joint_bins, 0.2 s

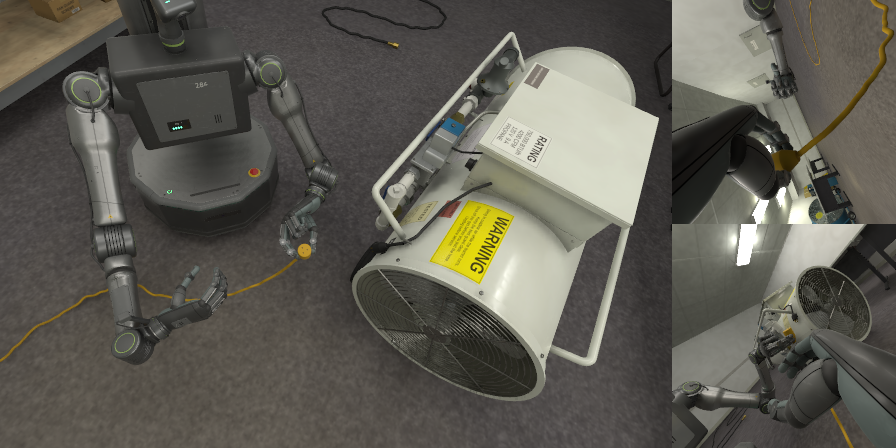R joints 50 14 49 114 -104 -2, 640 -86 437, -83 55 -2, 53 81 23, 46, tips 18 24 148, 25 87 149, 5 87 149, -15 88 145, -33 90 130. L joints 24 21 125 51 -60 -88, 682 184 469, 97 -9 -21, 7 99 -9, 25, tips 8 -36 146, 28 -76 149, 12 -81 150, -12 -51 67, -26 -50 60. Torso joints 111. Camera 1114 -5 1355, -46 29 -84, 38 92 11

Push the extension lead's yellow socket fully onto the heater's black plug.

128 128 128 128 128 128 102 128 128 128 128 128 128 128 128 128 128 128 128 128 128 128 130 131 129 100 123 154 20 129 129 128 128 128 128 128 129 127 128 128 128 128 128 128 128
